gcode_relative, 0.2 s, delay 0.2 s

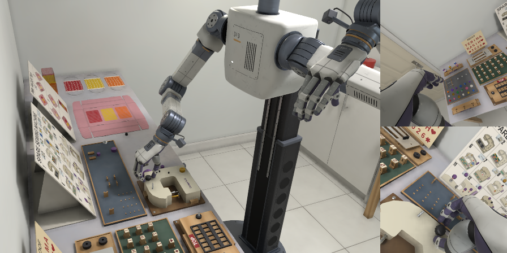R 484 -46 68, 0 0 -100, 100 -6 0, 26, tips 15 26 124, 23 67 125, 6 67 126, -10 40 62, -22 40 56. L 320 472 535, 0 0 -100, -100 0 0, 96, tips 15 12 123, 21 -106 124, 4 -106 125, -13 -107 122, -28 -104 102. Base. Camera 939 921 859, -48 -74 -48, -85 53 4

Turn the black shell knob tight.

T1 G91 G1 X-0.7 Y0.0 Z-0.1 A0.1 B-0.3 C21.6 S25.8
T1 M100 (ring) 0.0 0.0 1.2
T1 M100 (little) -0.5 0.1 1.4
